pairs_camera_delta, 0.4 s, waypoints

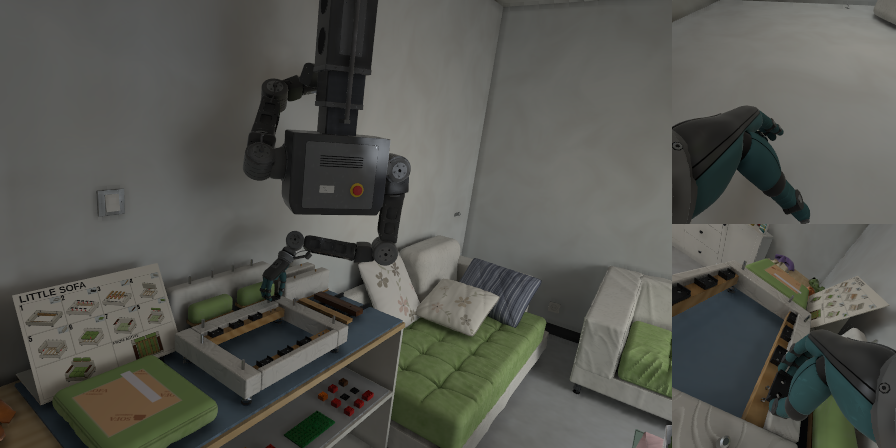R -235 272 1670, -8 97 25, -67 13 -73, 40, tips 15 20 124, 23 75 125, 6 75 125, -10 43 56. L -16 -563 1983, -73 34 59, -42 44 -79, 96, tips 15 12 123, 21 -106 124, 4 -106 125, -13 -107 122. Base. Camera 864, 9 -96 -25

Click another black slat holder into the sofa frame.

R: position x=-13 y=+12 z=-8 rotation rx=+0.2 ry=-4.0 rz=-0.7 grip=-15 thumb thumb_x=+3 thumb_y=+30 thumb_z=-9 index index_x=-1 index_y=-15 index_z=-3 middle middle_x=+0 middle_y=-14 middle_z=-4 ring ring_x=+0 ring_y=+0 ring_z=+0 | L: position x=+0 y=+0 z=+0 rotation rx=+0.0 ry=+0.0 rz=+0.0 | base forward=+0 left=+0 turn_left=+0.0
